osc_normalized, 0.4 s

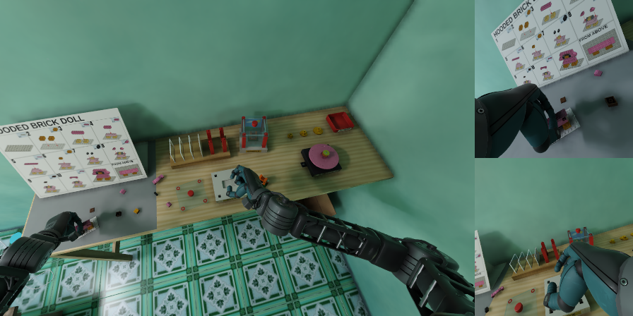R 471 -44 921, 31 67 -67, 91 -43 0, 13, tips 18 27 106, 18 67 108, 7 43 74, -10 40 66. L 478 502 791, 2 -1 -100, -94 -35 -2, 0, tips 18 -39 105, 20 -52 105, 6 -45 63, -11 -43 56. Base. Head -13 60. Camera 225 -15 1515, 49 -11 -87, -23 -97 0

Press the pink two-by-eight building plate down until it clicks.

[0.000, 0.000, 0.000, 0.000, 0.000, 0.000, 0.73, 0.000, 0.000, 0.000, 0.000, 0.000, 0.000, 0.000, 0.000, 0.000, 0.000, 0.000, 0.000, -0.001, 0.013, 0.058, 0.004, 0.029, 0.001, 0.76, -0.003, 0.083, 0.015, -0.013, -0.091, 0.004, 0.000, 0.001, 0.046, 0.002, 0.006, 0.044, 0.000, 0.000, 0.000, 0.000, 0.000]
